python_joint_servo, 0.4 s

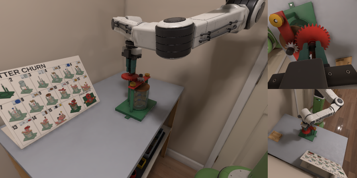R joints -72 76 90 106 -77 -94 -118, 737 131 223, 0 0 -100, 100 -7 0, 19. Torso joints 580. Base. Camera 359 724 472, 45 -76 -46, -84 -53 6
arm.servo_j([-1.264, 1.327, 1.563, 1.843, -1.336, -1.643, -2.065])
arm.gripper.move(0.019)
torso.move(0.580)
base.move(0.000, 0.000, 0.000)

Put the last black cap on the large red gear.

arm.servo_j([-1.265, 1.319, 1.570, 1.838, -1.327, -1.637, -2.061])
arm.gripper.move(0.000)
